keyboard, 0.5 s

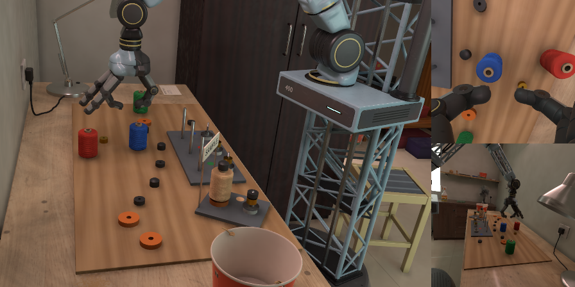R -206 481 1268, 0 100 0, -91 0 -42, 33, tips 0 -30 158, 30 122 160, 0 27 160, -30 124 157. Camera 623, 4 41 91, 99 -11 0

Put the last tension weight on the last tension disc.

> a66 f75 w24 e7
